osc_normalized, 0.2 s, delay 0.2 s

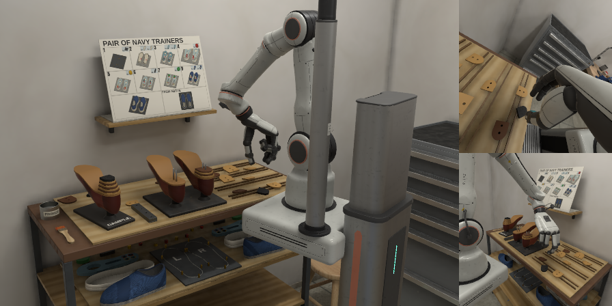R 405 -184 145, -1 4 -100, -40 -91 -3, 42, tips 21 35 177, 34 98 178, 9 98 178, -14 57 94, -30 55 85. Base. Camera -719 1252 717, 64 -72 -29, -75 -67 0

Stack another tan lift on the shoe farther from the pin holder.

[-0.026, -0.193, -0.173, 0.009, 0.004, 0.004, 0.39, 0.000, 0.000, 0.000, 0.000, 0.000, 0.000, 0.000, 0.000, 0.000, 0.000, 0.000, 0.000, 0.000, 0.000, 0.000, 0.000, 0.000, 0.000]
